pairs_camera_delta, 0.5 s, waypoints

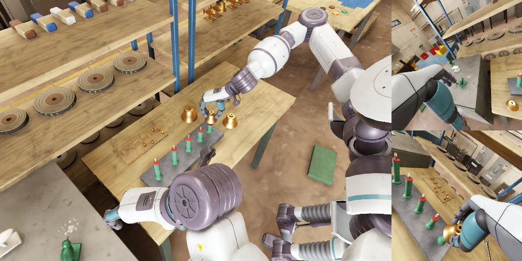R 75 -79 1145, -2 64 77, -93 -29 21, 29, tips 22 32 153, 34 81 154, 9 82 155. L -104 206 545, -3 63 78, 99 10 -4, 119, tips 21 14 152, 30 -130 154, 6 -130 154. Base. Camera 992, 3 -64 -77

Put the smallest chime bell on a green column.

R: position x=+0 y=+22 z=+28 rotation rx=+0.1 ry=+0.1 rz=+0.0 grip=-14 thumb thumb_x=+1 thumb_y=+16 thumb_z=-4 index index_x=-1 index_y=-7 index_z=-2 middle middle_x=+0 middle_y=-8 middle_z=-3 | L: position x=-1 y=+1 z=+0 rotation rx=+0.0 ry=+0.1 rz=-0.1 | base forward=+0 left=+0 turn_left=+0.0
